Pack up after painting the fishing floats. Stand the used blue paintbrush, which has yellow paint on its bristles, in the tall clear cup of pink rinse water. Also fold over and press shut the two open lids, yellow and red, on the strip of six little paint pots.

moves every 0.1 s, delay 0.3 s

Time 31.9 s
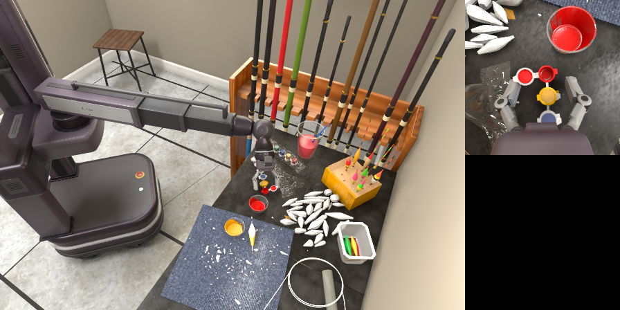C547 R526702400507571430400500490060e499667440

R496491499493500500500
R495491499493500499500
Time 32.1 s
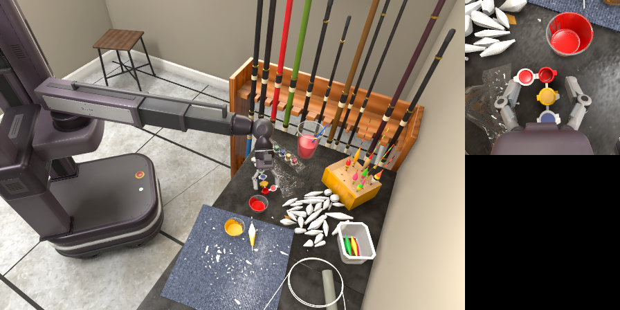C547 R525700400507568427400500490060e498667442

R493491498494500499500
R493492497494500500500
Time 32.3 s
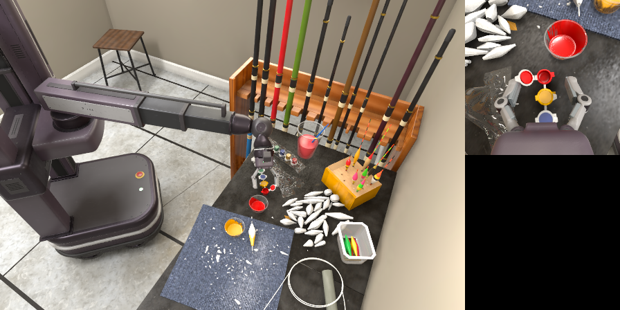C547 R525698400507564424400500490060e497667443

R494493497495500500500
R496494498496500500489
